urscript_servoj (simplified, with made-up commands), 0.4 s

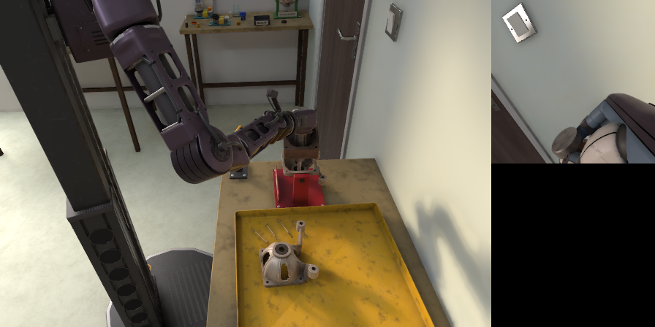R joints 12 37 -47 94 -26 -13 139, 495 -66 251, 34 85 -41, 93 -38 -2, 0, tips 12 35 103, 14 44 103, 6 38 53, -8 35 47, -18 35 43. Torso joints 901. Base. Camera 53 -822 767, 26 74 -62, 93 -36 -4
servoj([0.2027, 0.6416, -0.8271, 1.6481, -0.4622, -0.2336, 2.4335])
rq_move(255)
set_thumb([0.012, 0.035, 0.103])
set_index([0.014, 0.044, 0.103])
set_middle([0.006, 0.038, 0.053])
set_ring([-0.008, 0.035, 0.047])
set_little([-0.018, 0.035, 0.043])
set_torso([0.901])
set_base([0.000, 0.000, 0.0000])

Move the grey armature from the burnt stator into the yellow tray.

servoj([0.1821, 0.6526, -0.7968, 1.6853, -0.4704, -0.2255, 2.4350])
set_thumb([0.017, 0.063, 0.087])
set_index([0.020, 0.017, 0.086])
set_middle([0.006, 0.038, 0.052])
set_ring([-0.009, 0.036, 0.046])
set_little([-0.018, 0.035, 0.042])
set_torso([0.902])
set_base([0.000, 0.000, -0.0002])
